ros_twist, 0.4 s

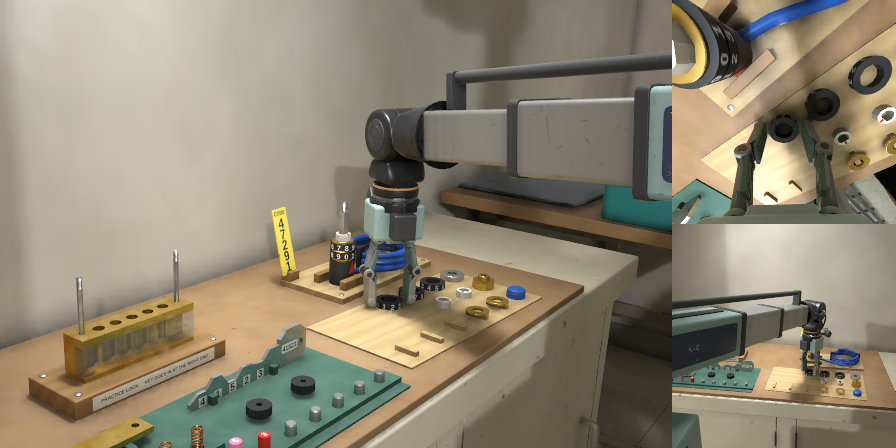R 731 -311 22, 0 0 -100, -60 -80 0, 45. Base. Camera 159 579 412, 58 -77 -27, -79 -61 4

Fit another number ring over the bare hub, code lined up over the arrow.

twist: {linear: {x: -0.001, y: 0.000, z: -0.002}, angular: {x: 0.00, y: 0.00, z: 0.00}}
gripper: {position: 0.029}
cmd_vel: {linear: {x: 0.000, y: 0.000}, angular: {z: 0.000}}
